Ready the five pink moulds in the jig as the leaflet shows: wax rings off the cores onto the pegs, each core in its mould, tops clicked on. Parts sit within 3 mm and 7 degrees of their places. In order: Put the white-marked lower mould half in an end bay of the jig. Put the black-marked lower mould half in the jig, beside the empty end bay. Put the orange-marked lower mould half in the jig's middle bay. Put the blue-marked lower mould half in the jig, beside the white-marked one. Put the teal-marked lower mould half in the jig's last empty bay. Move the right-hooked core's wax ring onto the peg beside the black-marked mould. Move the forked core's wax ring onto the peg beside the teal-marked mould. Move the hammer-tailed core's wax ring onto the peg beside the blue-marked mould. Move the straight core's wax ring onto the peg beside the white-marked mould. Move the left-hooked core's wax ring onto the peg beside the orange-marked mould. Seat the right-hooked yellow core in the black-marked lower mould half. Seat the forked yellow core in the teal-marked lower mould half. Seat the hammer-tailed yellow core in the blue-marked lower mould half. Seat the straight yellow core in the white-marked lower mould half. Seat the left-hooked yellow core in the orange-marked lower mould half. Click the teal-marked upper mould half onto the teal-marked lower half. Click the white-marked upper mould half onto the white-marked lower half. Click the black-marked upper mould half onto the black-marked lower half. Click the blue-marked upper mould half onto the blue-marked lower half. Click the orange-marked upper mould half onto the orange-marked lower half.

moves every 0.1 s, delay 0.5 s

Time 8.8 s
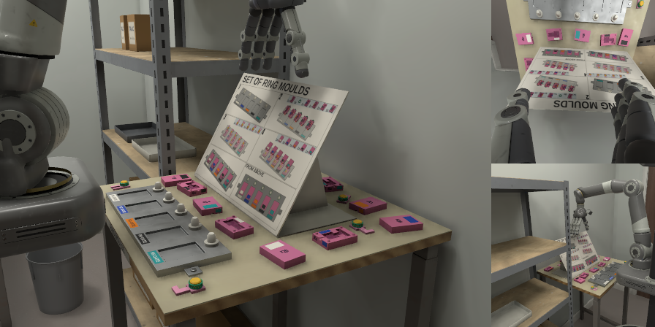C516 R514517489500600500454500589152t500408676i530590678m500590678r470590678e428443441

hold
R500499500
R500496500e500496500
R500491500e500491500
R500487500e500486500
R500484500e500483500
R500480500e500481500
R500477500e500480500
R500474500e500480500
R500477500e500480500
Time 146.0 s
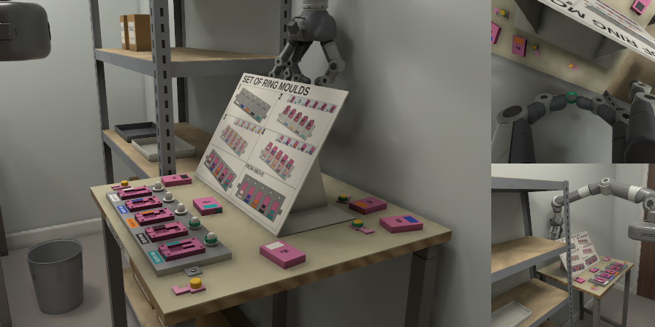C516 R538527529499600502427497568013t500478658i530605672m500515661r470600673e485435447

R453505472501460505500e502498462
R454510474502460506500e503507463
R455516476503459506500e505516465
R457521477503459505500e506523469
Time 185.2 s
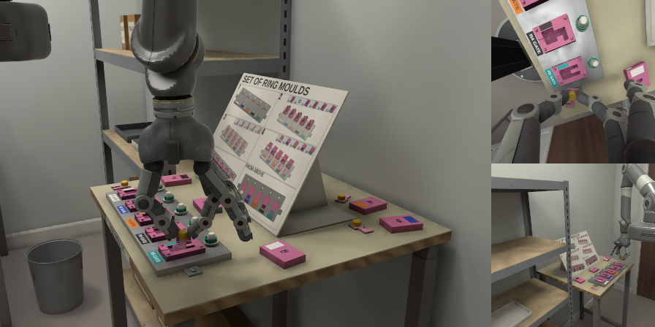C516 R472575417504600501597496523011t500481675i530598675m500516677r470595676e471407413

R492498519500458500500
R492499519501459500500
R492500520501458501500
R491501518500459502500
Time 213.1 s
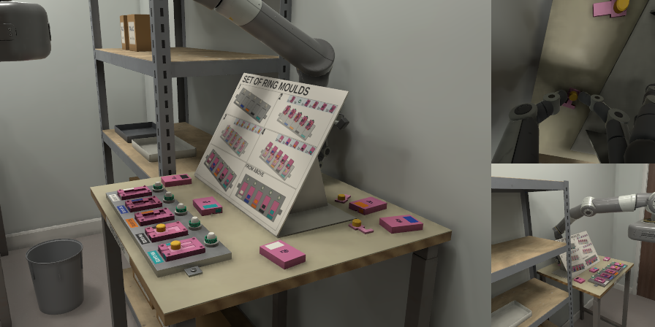C516 R538588526497600497428496430018t500478676i530625657m500519678r470625657e459469500

Rt500507497i500493506m500489495r500493506
R499495500t500508497i500492506m500488496r500492506
R499486500500499499500i500492506m500489496r500492506
R500472500499495497500i500492506r500492506
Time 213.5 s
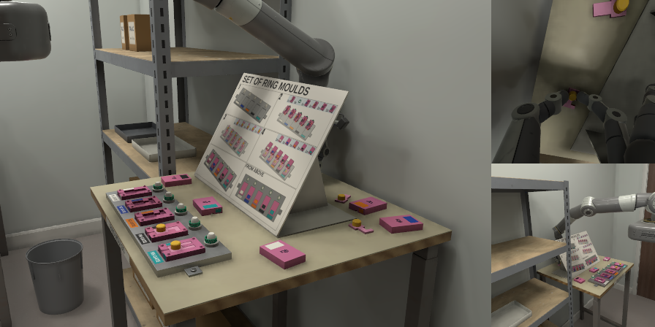C516 R538588526497600497428496430013t500480676i530624658m500517678r470624657e459469500

R499459500498487493500i500492505r500492505
R501451501498479489500i500492505r500492505
R503450502498473486500i500492504r500492505
R505454502499469485500i500492504r500492505
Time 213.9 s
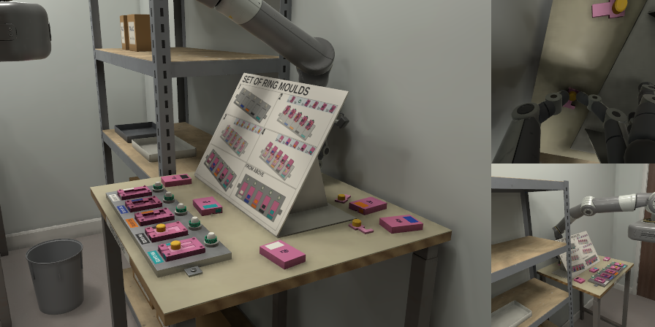C516 R538585526498600498429497430011t500481675i530614665m500516678r470615665e458466501

R505457501500467487500i500493504r500492504
R502460499501467491500i500493503r500495502
R499460497501468494500
R494457495499468498500r500497501
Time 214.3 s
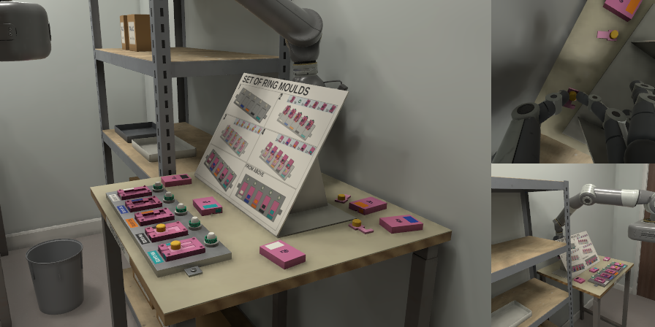C516 R539565527515599498453505412011t500481675i530605672m500516678r470605671e448445507

R489453493497467502500
R485451491494473505500
R481451490491483507500
R477456490490495510500
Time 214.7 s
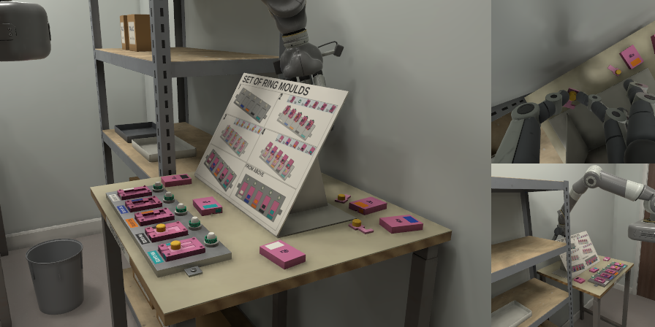C516 R541547527528595511503510401011t500481675i530596676m500516678r470598675e445420498

R474462489489507512500
R472473485490517511500
R469486483493523509500
R463500480496529507500
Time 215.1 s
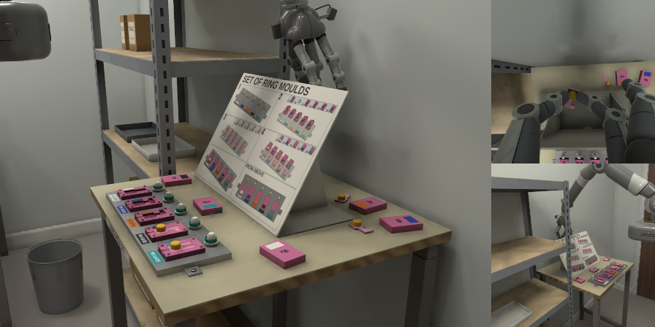C516 R534525523519597513542504409011t500481675i530595676m500516678r470595676e442404487

R457512477498537505500
R454522476499541503500e472495509
R455529477500542502500e472499512
R457533477499542501500
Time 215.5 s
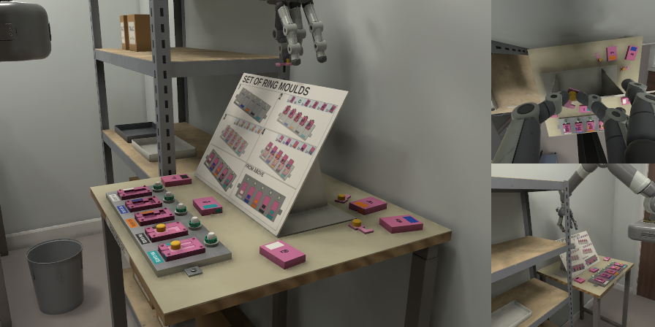C516 R521513517505600499522498403011t500481675i530595676m500516678r470595676e434399488

R458536477499542501500
R458538478500541500500
R458538478499541500500
R458537477499541500500
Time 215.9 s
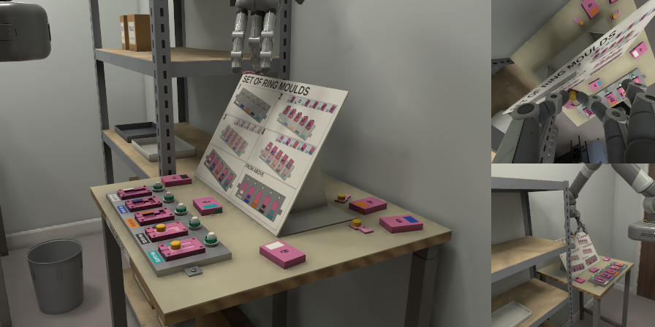C516 R501522506499600498463497407011t500481675i530595676m500516678r470595676e422397491

R457538477500541500500
R457538477500541500500
R457538477500541501500
R457539478499541501500
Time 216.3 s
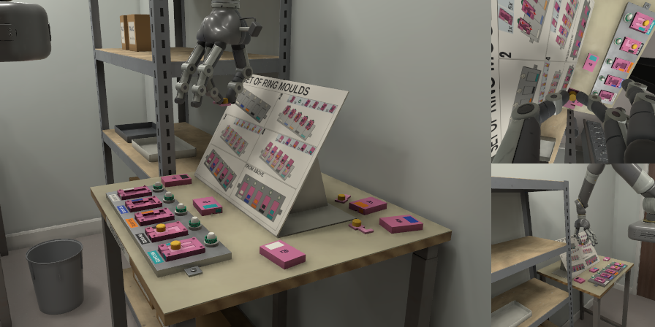C516 R482538497497600499414497448011t500481675i530595676m500516678r470595676e413400498

R458539478498540501500
R461537478499536500500
R465533480501529500500
R475527484501519500500
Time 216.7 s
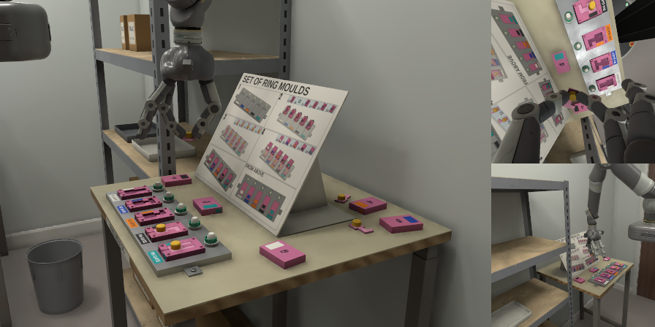C516 R463556486497600501401496511011t500481675i530595676m500516678r470595676e409408506

R487521491501509499500
R495515497
R498509499501500500500
R500505500e499508503
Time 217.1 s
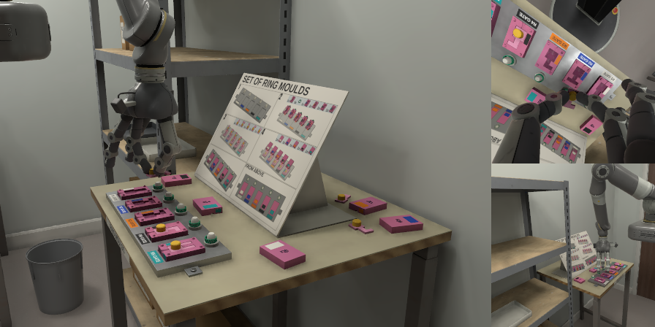C516 R445572477497600501421497562011t500481675i530595676m500516678r470595676e406422515

hold
R500500500
hold
hold
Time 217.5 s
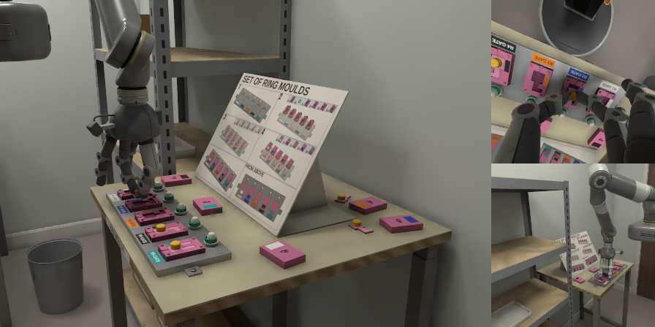C516 R441580474498600502427497568011t500481675i530595676m500516678r470595676e406431519

R499501499500502500500
R498502499500503500500
R499504499
R500505500
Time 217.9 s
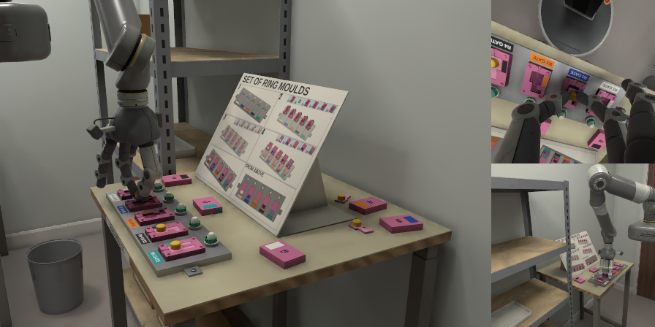C516 R442580475498600503427496568011t500481675i530595676m500516678r470595676e405432519

R500504500
R500502500
R501501499
hold
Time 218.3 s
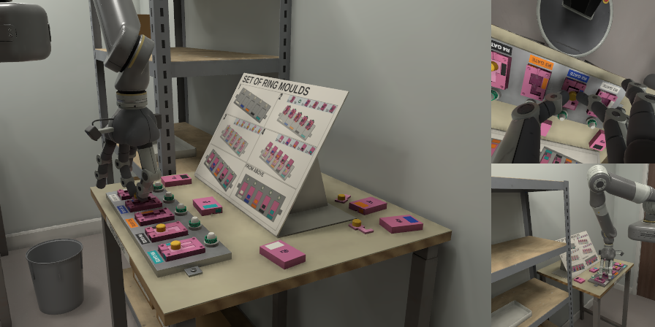C516 R441581474498600503429497570011t500481675i530595676m500516678r470595676e405434519

R500500499
R499500499
R498500500
R498500501
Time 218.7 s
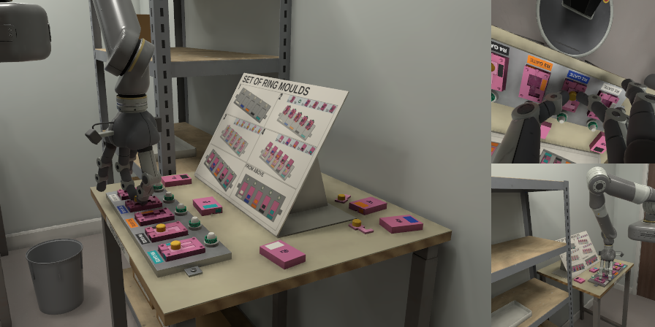C516 R441582474498600503429496570011t500481675i530595676m500516678r470595676e406435520

R500500502
R502500502
R501501500
hold
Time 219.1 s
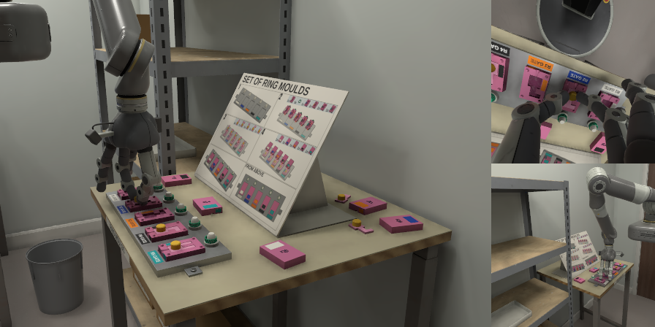C516 R441582474498600503429497570011t500481675i530595676m500516678r470595676e405435520

R500500499
R500500499
hold
hold
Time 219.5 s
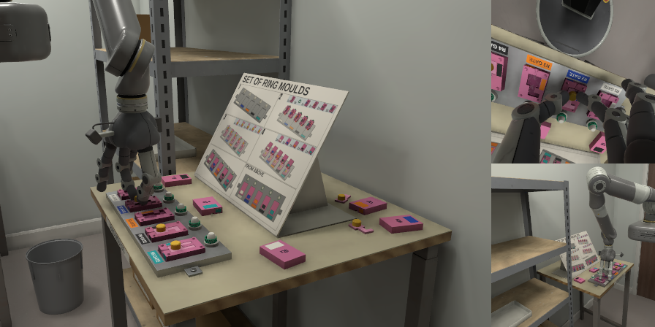C516 R441583475498600503428496570011t500481675i530595676m500516678r470595676e405435520

Rt500504499m500494498
Rt500501500m500499500
Rt500498500m500501500
Rt500497500m500502500
Rt500495500m500503499
Rm500503499
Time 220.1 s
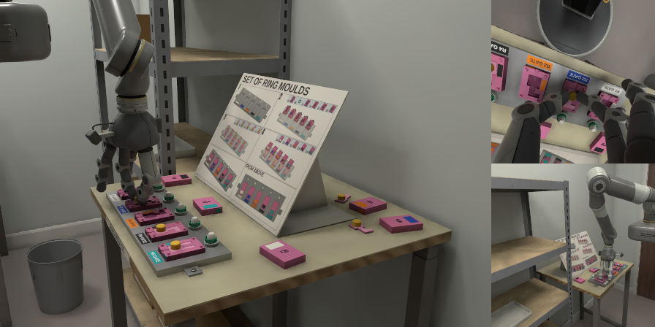C516 R441583474498600503428496570011t500481675i530595676m500516678r470595676e406435520

Rt500496500m500503500
Rt500496500
hold
hold
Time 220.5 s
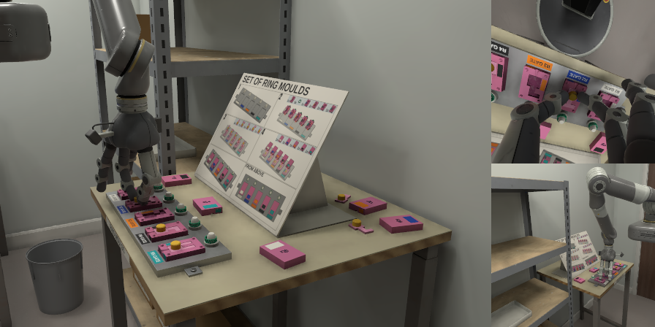C516 R441583474498600503428497570016t500479675i530595676m500518678r470595676e405435520

R500499500t500501500i500511495m500501500r500511494
R500498500t500501500i500520489m500502500r500517491
R500497500i500520488r500517490
Ri500516489r500515490
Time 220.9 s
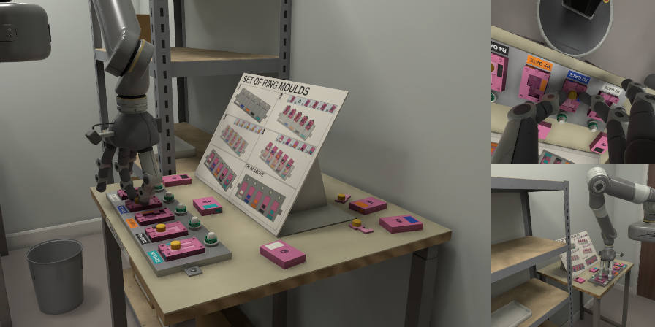C516 R441583474498600503428497570023t500474675i530595676m500521678r470595676e406435520

Ri500511491r500513490
Ri500508494r500510492
Ri500505496r500506495
R500496499t500499501m500501500r500503497
R501487499
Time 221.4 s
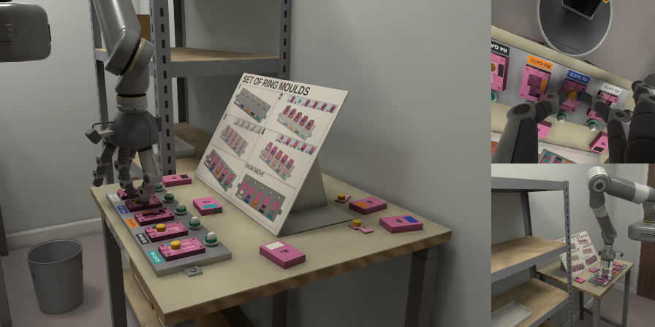C516 R441582474498600503429496570024t500475675i530614665m500523678r470612667e405434520

R508482498499497501500r500501499
R518484496499492501500
R532488488499486501500r500501500
R544491478500479500500
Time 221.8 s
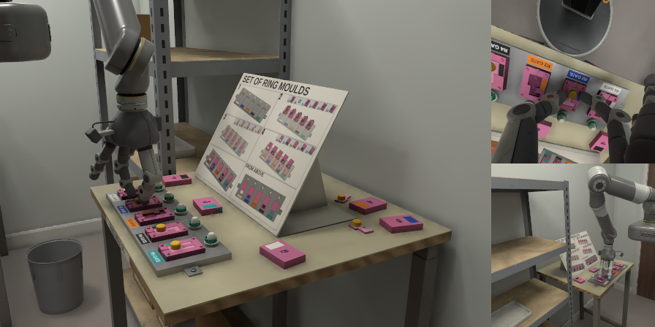C516 R441582474498600503428496570024t500475675i530625657m500523678r470623658e405433519

R551494469501473500500e547508492
R554497466501471500500e551511488
R554498465500471499500
R554499464500470499500
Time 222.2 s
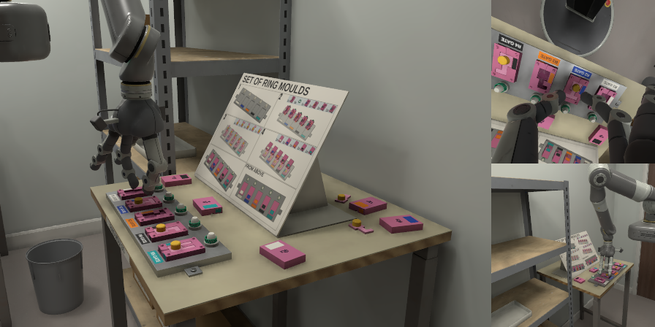C516 R447575473497600502423496563026t500474676i530625657m500524678r470625657e412426515

R554498464500470499500
R553498464500470499500
R553499465500469499500
R554499466500469499500
